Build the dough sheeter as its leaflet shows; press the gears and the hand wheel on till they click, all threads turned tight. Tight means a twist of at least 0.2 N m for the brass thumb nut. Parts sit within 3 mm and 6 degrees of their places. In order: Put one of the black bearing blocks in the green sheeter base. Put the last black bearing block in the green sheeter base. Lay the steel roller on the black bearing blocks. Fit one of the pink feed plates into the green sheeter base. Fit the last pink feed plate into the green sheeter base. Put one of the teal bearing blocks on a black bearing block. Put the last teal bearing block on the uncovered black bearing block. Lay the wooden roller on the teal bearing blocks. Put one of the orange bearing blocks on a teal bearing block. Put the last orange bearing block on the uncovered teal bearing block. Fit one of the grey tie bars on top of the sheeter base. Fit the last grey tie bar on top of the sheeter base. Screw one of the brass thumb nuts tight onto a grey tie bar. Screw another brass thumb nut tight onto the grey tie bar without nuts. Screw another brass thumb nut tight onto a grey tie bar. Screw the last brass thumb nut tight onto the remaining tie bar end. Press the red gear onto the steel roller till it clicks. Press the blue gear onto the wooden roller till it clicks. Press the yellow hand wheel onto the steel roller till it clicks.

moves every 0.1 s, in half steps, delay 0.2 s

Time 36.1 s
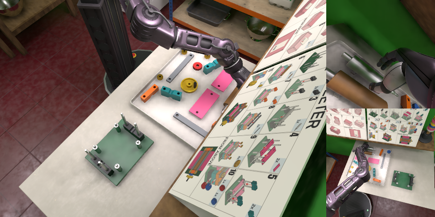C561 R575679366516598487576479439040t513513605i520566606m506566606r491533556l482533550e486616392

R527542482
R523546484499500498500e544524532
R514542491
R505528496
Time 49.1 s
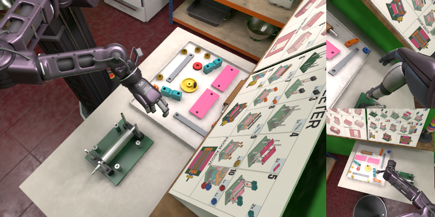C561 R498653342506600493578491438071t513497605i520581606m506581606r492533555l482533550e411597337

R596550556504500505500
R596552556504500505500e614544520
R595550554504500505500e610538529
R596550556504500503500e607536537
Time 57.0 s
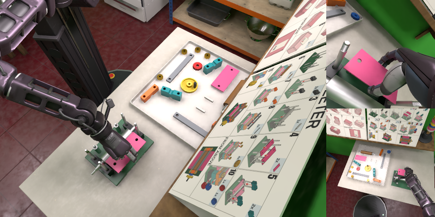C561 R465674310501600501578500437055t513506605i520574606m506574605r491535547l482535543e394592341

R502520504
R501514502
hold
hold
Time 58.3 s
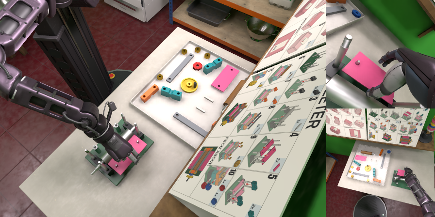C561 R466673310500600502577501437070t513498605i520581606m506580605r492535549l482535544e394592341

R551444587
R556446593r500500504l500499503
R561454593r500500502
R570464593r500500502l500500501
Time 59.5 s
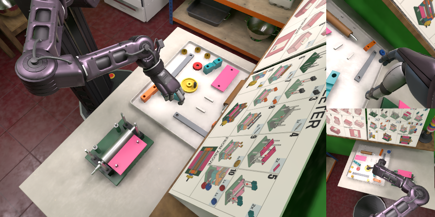C561 R510661359500600501578500437071t513497605i520580606m506581605r492534556l482532550e431603337

R593526568
R593524568e609510550
R596524569e611496560
R597522567e603496566
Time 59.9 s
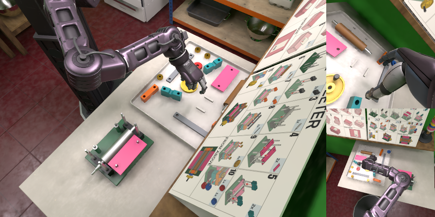C561 R527665371500600501578501437071t513497605i520580606m506581605r492534556l482532550e455608346

R594522566e593510573
R595522567e586518581
R593524568e578520587
R590526566
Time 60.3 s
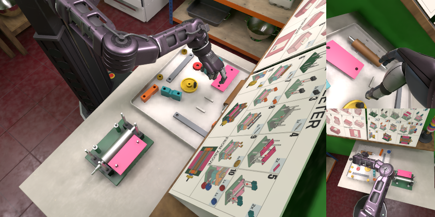C561 R549671385499600500578501437071t513497605i520580606m506581605r492534556l482532550e474608360

R563536547
R535542527499500498500
R513532509
hold
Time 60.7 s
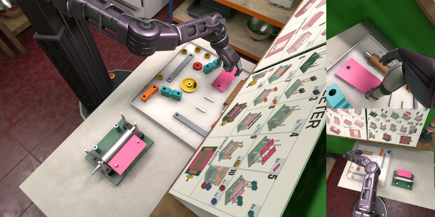C561 R561677394500600500578501437071t513497605i520580606m506581605r492534556l482532550e485614376

hold
hold
hold
hold
hold
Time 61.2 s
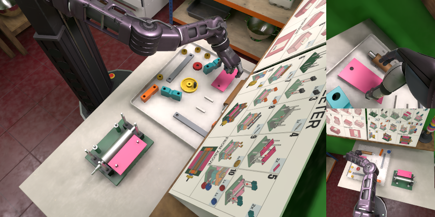C561 R561679394500600500578500437071t513497605i520580606m506581605r492534556l482532550e485615377

R496498502
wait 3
R498524501
R496550502
R496564502
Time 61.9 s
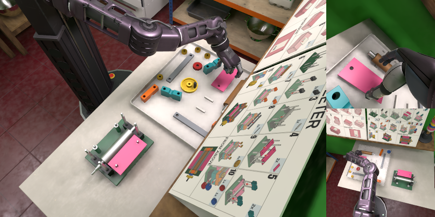C561 R561679394500600500578500437071t513497605i520580606m506581605r492534556l482532550e485615377

R499556503
R499534503
hold
hold
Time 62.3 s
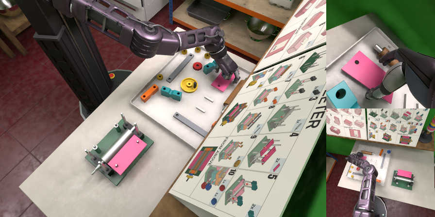C561 R561691394500600500578500437071t513497605i520580606m506581605r492534556l482532550e485622380

hold
Rt500505500i500496500m500495500
hold
Ri500496500m500495500
Rt500504500i500496500m500495500
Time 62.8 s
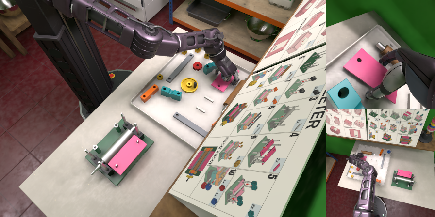C561 R561692394500600500578500437064t513501605i520577606m506578605r492534556l482532550e485622381

Rt500505500i500496500m500495500
Ri500496500m500495500
Rt500499500i500501500m499500500
Rt500506500i500498500m500497500r500500499
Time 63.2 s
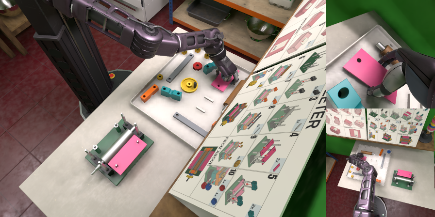C561 R561692394500600500578500437058t513503604i520574606m505574605r492534556l482532550e485622381

Rt500513500i500495500m500495499r500500497l500500498
Rt501519499i500492500m500492499
R499486503m500491499l501500498
R499460503i499491500m500490499r500500498l501500498
R487438495r500500498e494460465
R464426482r500500498l500500498
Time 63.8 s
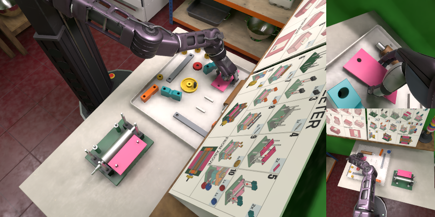C561 R561689394500600500578500437055t513505605i520573605m506573605r492534553l483532548e485621379

R440426467r500500498l500500498
R421428456
R412432451r500500498l500501498e435450412
R407434450e429450419
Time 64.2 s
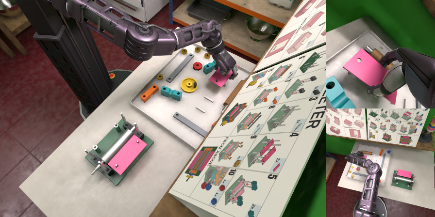C561 R551674388501600500578500437055t513505605i520573606m506573605r492534550l482533545e478612365

R408434451e425452428
R407434450r500501498l500501499
R409438449
R406442448
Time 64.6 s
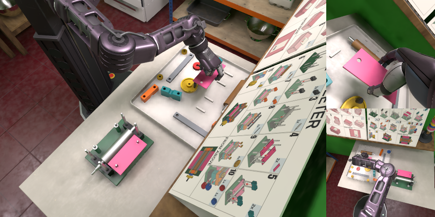C561 R535663379501600500578499437055t513505605i520573606m506573605r492534549l482534544e462602349

R401448448
R400458446t500518499r499501499l500501499
R397468443
R396478441
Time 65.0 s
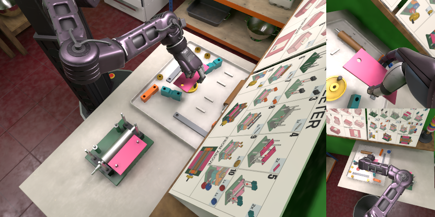C561 R516652368501600500578499437055t513505605i520573606m506573605r492535547l482534543e441598339

R393488441
R394494442
R393498441
R396498441e358504529
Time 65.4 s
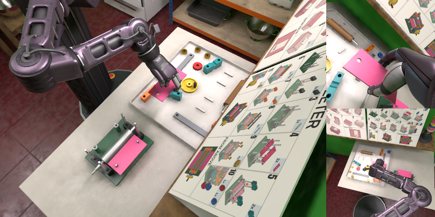C561 R495648356501600500578500437055t512505605i520573606m506573605r491535547l482535542e414598336

R393500441e363504542
R396500441e370504552
R396504441e378500561
R396508441499502503500e394498565
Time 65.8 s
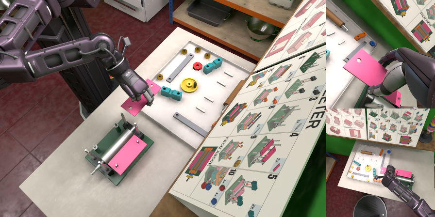C561 R474648344501600500578500437055t512505605i520573606m506573605r491535547l482535542e386598344

R399518442
R405532446
R425554456
R454576473
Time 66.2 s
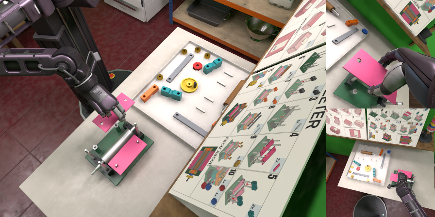C561 R451652330500600500577500437055t512505605i520573606m506573605r491535547l482535542e367597357

R479586488
R494582496e504544498
R501558502
R504528503
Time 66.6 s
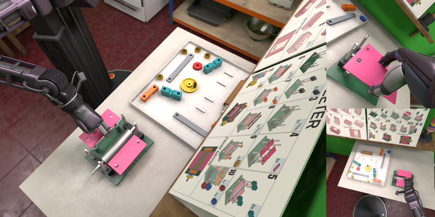C561 R444668326500600500577500437055t512505605i520573606m506573605r491535547l482535542e365601359

hold
hold
hold
hold
R504500503
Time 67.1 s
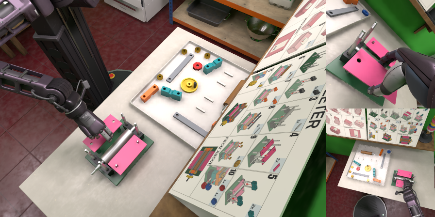C561 R444671326499600500577500437055t512505605i520573606m506573605r491535547l482535542e365604359

R505500502
hold
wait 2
R501508502499500498500
R503516501
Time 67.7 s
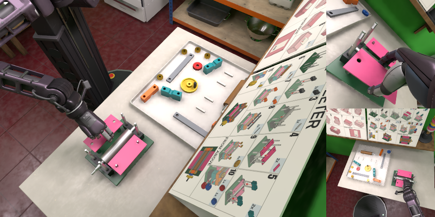C561 R445672326499600500577500437055t512505605i520573606m506573605r491535547l482535542e366604358

R503520501
R503518501
R503520501
R501520502
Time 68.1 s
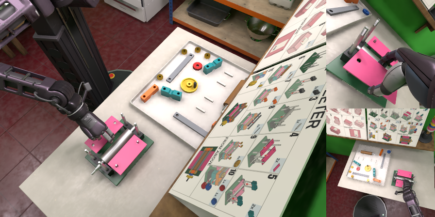C561 R445675326500600500577500437055t512505605i520573606m506573605r491535547l482535542e366606358

R501514502
hold
hold
Rt502518499r500501500
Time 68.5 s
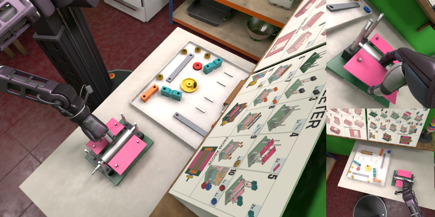C561 R445678326500600500577500437055t512505605i520573606m506573605r491535547l482535542e367608358

hold
Rt501509500i500496500m500495500
R501498502t499500500i500499500m500500501r500499500
R500498504t499498500i500502500m500502500
R500496504t499496500i500504500m500504500
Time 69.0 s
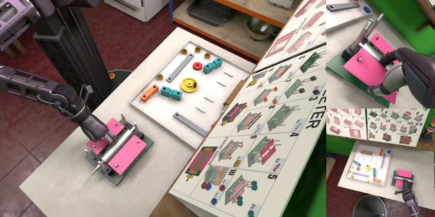C561 R445678326500600500577500437056t513505605i520573606m506573606r491536547l482535542e367608358

R502484504t500490500i500511500m500511499r500500501l500499501
R503462501t500487498i500512499m500516499r500499505l500499503
R516440510504498498500i500510498m500512499l501498505
R538426528507496497500i500505499r500499503l500500504e506472490
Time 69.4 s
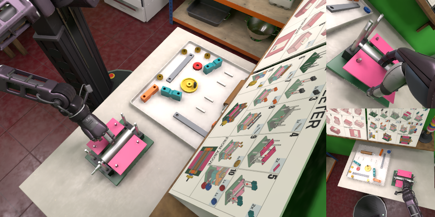C561 R445676327500600500577499437072t512497605i520582606m506581606r491535547l481535543e366606358

R558420545510492493500t500498500r500500502l500500502e515484486
R566422554512490492500r500500502l500500501
R576432561513490489500l500500501
R583454566513490489500r500500502
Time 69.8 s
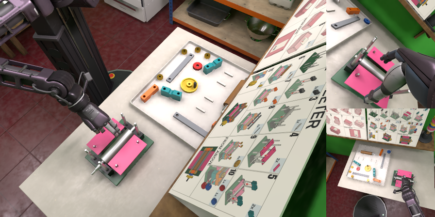C561 R454659334504600506580500440080t512489603i520589604m506590605r491534552l481534547e368601356

R590478572514488489500r500500502l500500501
R591504574517488489500
R590524572517488489500l501500501e580516454
R589536573515488490500r500500501
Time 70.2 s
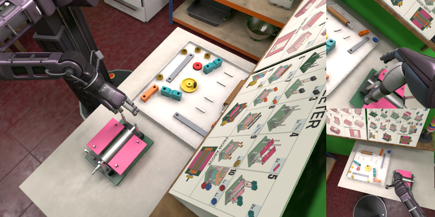C561 R471654348511598516584500446080t512489603i520589604m506590605r492534555l481534548e380601347

R589540573515488490500
R588542571517490489500l500499501
R584544568515490490500
R584544568516490492500
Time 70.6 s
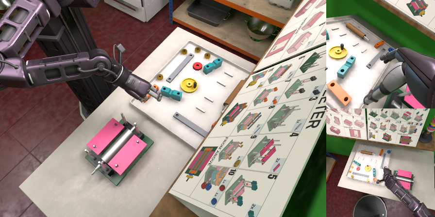C561 R487660361514595527588500453080t512489603i520589604m506590605r492534555l482534549e400602339

R570546557514490493500
R546554540511494495500
R521546521
R506524508
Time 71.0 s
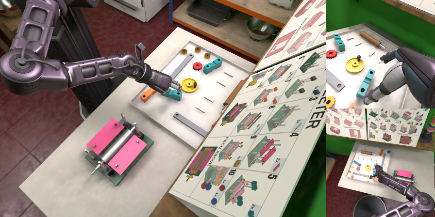C561 R502670373517591537591500459080t512489603i520589604m506590605r492534556l482533550e422600336

hold
hold
R501498502500500500500
hold
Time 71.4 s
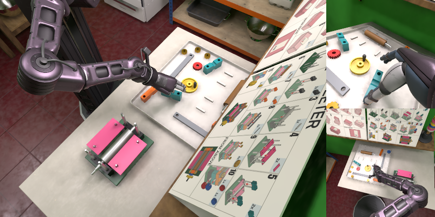C561 R504674375518591539591500459080t512489603i520589604m506590605r492534556l482533550e425601337

R500512500
R498538501
R498556501
R498560501498498501500
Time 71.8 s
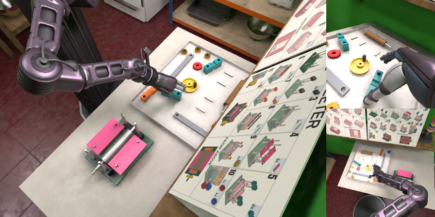C561 R504676375518590539591500459080t512489603i520589604m506590605r492534556l482533550e427602337

R498546501
R498524501
hold
hold
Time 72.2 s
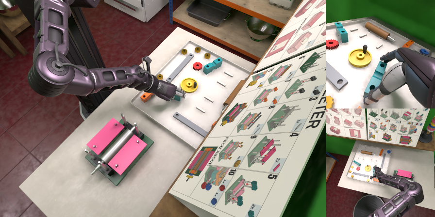C561 R503687374517591538592500460080t512489603i520589604m506590605r492534556l482533550e431605338

hold
hold
R499500503
hold
hold
R498500501
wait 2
Rt500510501m500494500
